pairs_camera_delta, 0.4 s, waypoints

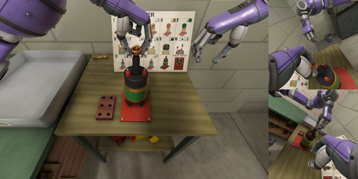R 216 -93 323, 0 67 74, -97 -19 17, 31, tips 15 24 125, 24 70 126, 6 70 125, -10 40 66. L 3 -115 323, 4 65 76, -97 22 -14, 20, tips 14 -30 123, 24 -67 125, 6 -64 125, -10 -43 56. Base. Head 0 48. Camera 411, 0 -67 -74

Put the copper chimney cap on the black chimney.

R: position x=+0 y=+0 z=+0 grip=-1 thumb thumb_x=+0 thumb_y=+0 thumb_z=+0 index index_x=+0 index_y=+0 index_z=+0 middle middle_x=+0 middle_y=-1 middle_z=+0 ring ring_x=+0 ring_y=+0 ring_z=+0 | L: position x=+0 y=+6 z=+7 rotation rx=+0.1 ry=+0.4 rz=-0.3 grip=-15 thumb thumb_x=+2 thumb_y=-13 thumb_z=-4 index index_x=-1 index_y=+8 index_z=-2 middle middle_x=+0 middle_y=+7 middle_z=-2 ring ring_x=+0 ring_y=+1 ring_z=+0 | base forward=+0 left=+0 turn_left=+0.0
